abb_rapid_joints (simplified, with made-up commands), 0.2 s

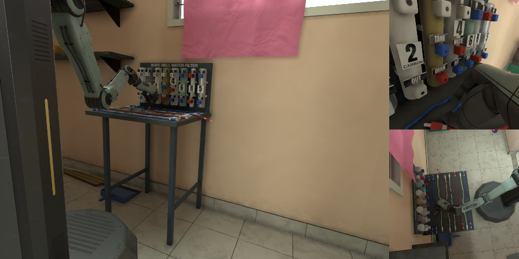R joints -9 25 96 -37 -84 84, 765 -14 782, 53 8 -85, 28 -96 8, 6, tips 19 38 149, 21 74 150, 8 52 89, -13 48 80. Torso joints 449. Base. Camera -565 -648 887, 95 23 -20, 24 -97 5
MoveAbsJ [-8.8,25.3,95.8,-36.7,-83.8,83.5], v10, fine, tool0;
g_MoveTo 6.2;
Set_thumb [19.3,37.8,148.9];
Set_index [21.3,74.0,150.1];
Set_middle [8.2,52.3,89.4];
Set_ring [-13.4,48.3,80.2];
Set_torso [449.3];
Set_base [0.0,0.0,0.0];

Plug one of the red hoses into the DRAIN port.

MoveAbsJ [-8.0,20.9,99.6,-31.6,-75.7,75.3], v150, fine, tool0;
g_MoveTo 6.5;
Set_thumb [19.5,37.3,148.9];
Set_index [21.2,74.2,150.1];
Set_middle [7.9,52.4,89.0];
Set_ring [-13.4,48.3,80.1];
